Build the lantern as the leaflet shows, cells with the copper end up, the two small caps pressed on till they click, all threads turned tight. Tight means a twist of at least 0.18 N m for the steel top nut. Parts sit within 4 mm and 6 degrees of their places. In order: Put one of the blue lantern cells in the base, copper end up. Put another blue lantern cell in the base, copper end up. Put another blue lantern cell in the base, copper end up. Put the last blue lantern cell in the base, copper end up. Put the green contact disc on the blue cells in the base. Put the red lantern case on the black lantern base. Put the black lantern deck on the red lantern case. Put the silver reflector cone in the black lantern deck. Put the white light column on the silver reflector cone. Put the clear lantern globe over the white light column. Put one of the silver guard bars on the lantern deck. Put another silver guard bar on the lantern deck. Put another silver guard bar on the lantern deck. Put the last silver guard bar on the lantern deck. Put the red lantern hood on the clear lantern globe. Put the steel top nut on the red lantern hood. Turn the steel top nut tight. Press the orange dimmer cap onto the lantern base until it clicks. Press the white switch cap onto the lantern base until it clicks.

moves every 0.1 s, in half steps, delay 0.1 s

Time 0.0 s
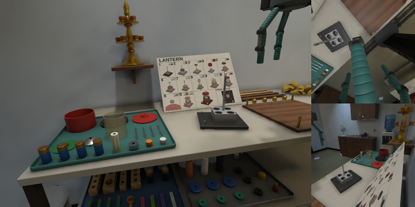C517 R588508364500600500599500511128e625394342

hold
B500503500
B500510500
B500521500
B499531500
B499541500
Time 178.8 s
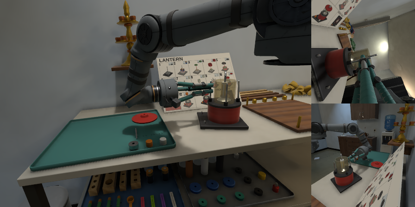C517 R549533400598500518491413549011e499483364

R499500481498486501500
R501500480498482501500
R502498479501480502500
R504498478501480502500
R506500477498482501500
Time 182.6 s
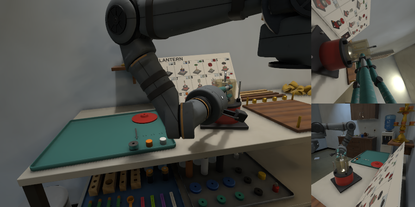C517 R558533384566500575463414534022e487480344

R482502481
R470504477494500502500
R462504480488500504500
R455508492476500504500
R452512502470500506500
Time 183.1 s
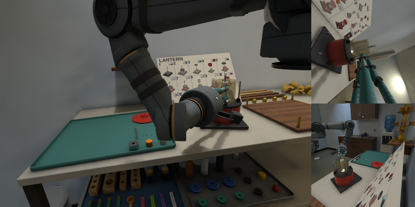C517 R550534379566509575464416542022e483472334

R449514507466498507500
R447514508464496508500
R446512506464494508500
R446514506465494510500
R446514506465492510500
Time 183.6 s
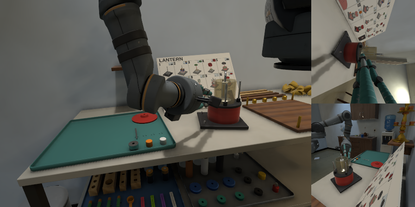C517 R537537381562534570467430563022e489451330

R446514506465492510500
R446514506465490510500
R446514506465490510500
R446514506466490511500
R446514506465488512500
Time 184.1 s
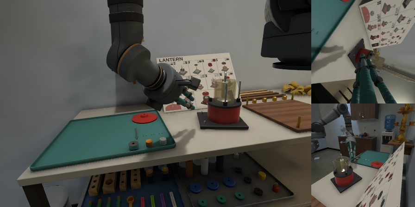C517 R522541382553561559466451580022e498438330

R446512506465486512500
R446512506468486513500
R445512505468486513500
R443514503469486515500
R443514506469484515500
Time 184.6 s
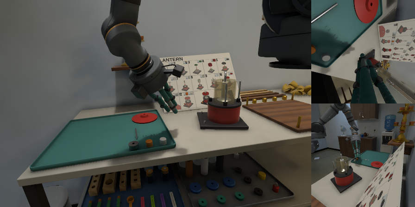C517 R507544383539582543460473588022e504433334

R445512505470482516500
R445512505470482516500
R445512505471484518500
R445512505471484518500
R445512505472482519500
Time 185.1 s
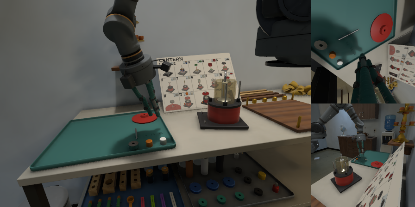C517 R491548385521595523449490585022e508434343

R445512502472482519500
R448514502472482519500
R455522502477484519500
R467532501483488514500
R482534498490494510500
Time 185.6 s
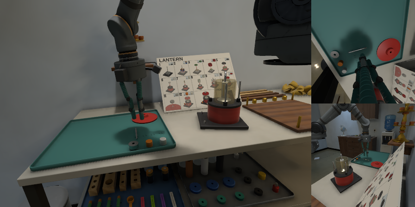C517 R477552386503600503437499577022e509441353

R495532496
R500520497498500501500
hold
hold
hold
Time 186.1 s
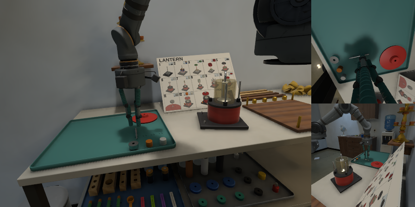C517 R476557386500600500435500576022e508443355

hold
R502510499500502500500
R502520499
R502528499500504500500
R499530498
R499526498500502500500
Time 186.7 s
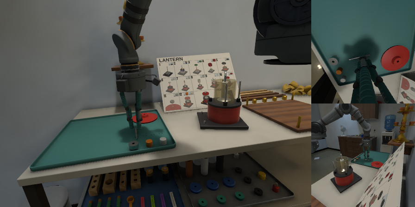C517 R476561386500600500437500578022e507446357

R500520500
hold
hold
R500502500
hold
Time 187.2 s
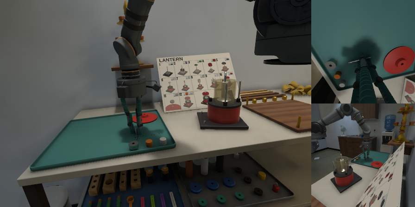C517 R476565386500600500437500578022e506448357

R500502500500500500486
hold
hold
hold
R500500500
hold
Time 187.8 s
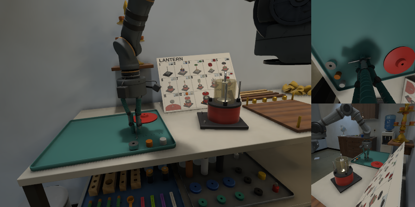C517 R476565386500600500437500578012e506448357

R500500500500500500495
hold
hold
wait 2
R500488500
R503474500
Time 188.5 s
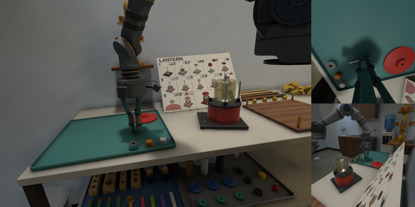C517 R476565385500600500438500578011e506447357

R506462501499504496500
R511460502501508492500
R522470504501514484500
R533480506502520479500
R538484510504526475500
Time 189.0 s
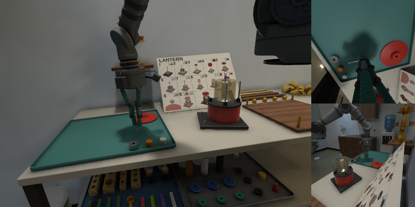C517 R480556386508600500444504583011e507444355

R538484510509526474500
R540484509511526473500
R542484507511526473500
R540484509511526473500
R538484510512524475500
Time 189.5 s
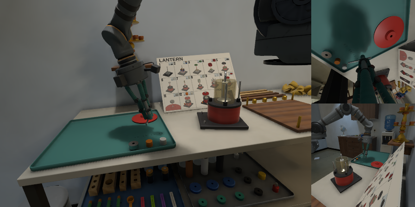C517 R490551389531595503467507594011e504447354

R540484509513524474500
R540482509516524474500
R540482509516524474500
R540482509516522474500
R540484509516522474500
